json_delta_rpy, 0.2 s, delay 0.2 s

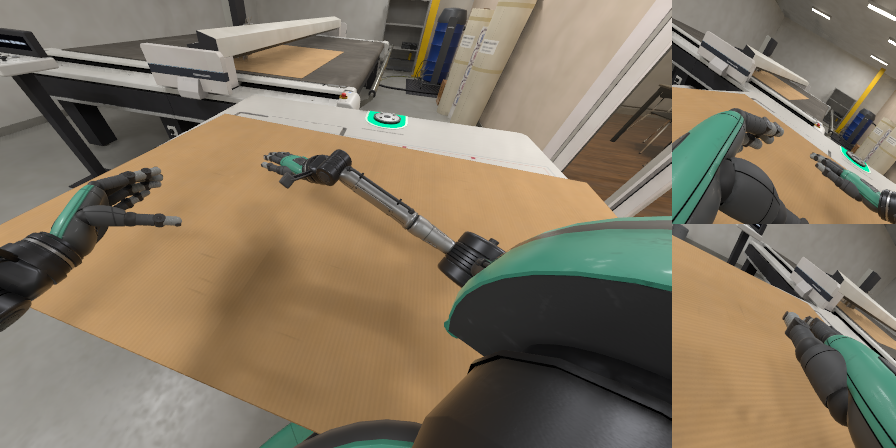R 643 -225 921, 37 15 -92, 91 12 39, 29, tips 55 104 74, 27 144 97, 5 153 102, -18 145 97, -40 122 86. L 537 33 1051, 14 -96 -23, -96 -8 -25, 96, tips 15 12 123, 21 -106 124, 4 -106 125, -13 -107 122, -28 -104 102. Head -32 39. Camera 122 -46 1309, 58 -41 -70, -53 -85 6

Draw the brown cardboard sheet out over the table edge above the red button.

{"right": {"position": {"x": -0.5, "y": 1.1, "z": -0.2}, "little": {"little_x": -0.7, "little_y": 1.3, "little_z": -1.1}}, "left": {"position": {"x": -0.2, "y": 0.1, "z": 0.0}}}
